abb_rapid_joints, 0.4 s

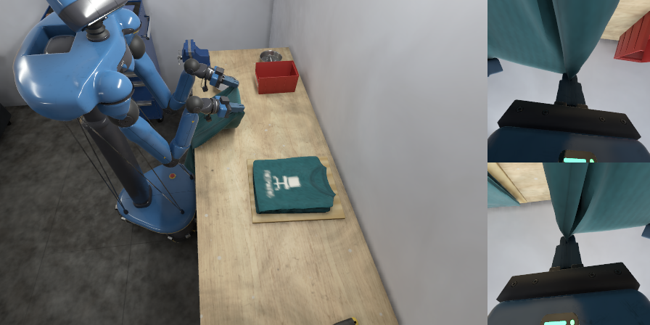R joints -18 12 144 -6 -87 2, 546 -92 1115, 92 18 -35, -20 98 -1, 3. L joints -18 12 144 -3 -87 1, 544 78 1117, 91 -24 -35, 26 97 1, 3. Torso joints 600. Base. Camera 392 -1017 1991, 11 57 -81, 99 -15 3
T_ROB_R: MoveAbsJ [-17.8,12.1,144.4,-6.2,-87.2,1.8], vmax, fine, tool0;
T_ROB_R: g_MoveTo 3.1;
T_ROB_L: MoveAbsJ [-17.9,12.4,144.3,-2.8,-86.9,0.7], vmax, fine, tool0;
T_ROB_L: g_MoveTo 2.6;
Set_torso [600.4];
Set_base [0.0,0.0,0.0];

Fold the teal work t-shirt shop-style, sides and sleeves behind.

T_ROB_R: MoveAbsJ [-17.8,12.1,144.5,-6.2,-87.3,1.7], vmax, fine, tool0;
T_ROB_R: g_MoveTo 0.0;
T_ROB_L: MoveAbsJ [-18.1,12.3,144.4,-3.2,-86.9,0.7], vmax, fine, tool0;
T_ROB_L: g_MoveTo 0.0;
Set_base [28.4,-0.6,0.0];
